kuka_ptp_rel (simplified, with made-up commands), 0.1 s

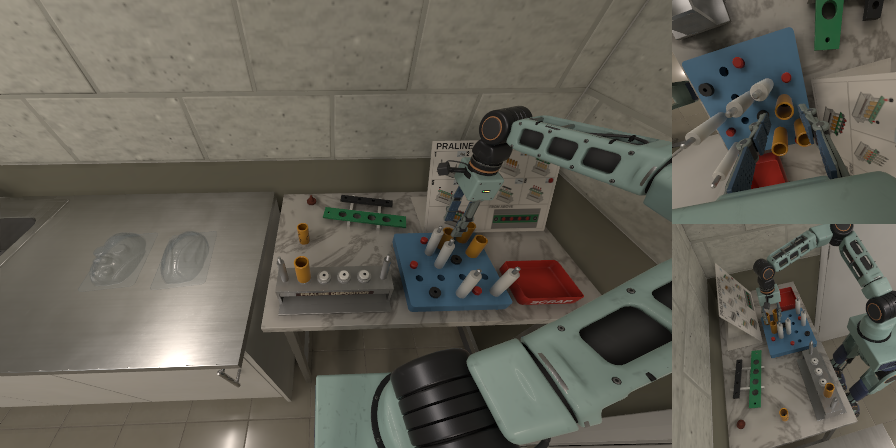R joints 79 59 85 102 -60 79 -71, 460 -216 142, 0 0 -100, 100 0 0, 51. Torso joints 412. Base. Camera -1 132 648, 68 -2 -74, -3 -100 0

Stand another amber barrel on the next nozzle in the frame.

PTP_REL {A1 -0.42, A2 0.24, A3 -1.12, A4 0.76, A5 -0.99, A6 -1.09, A7 0.72}
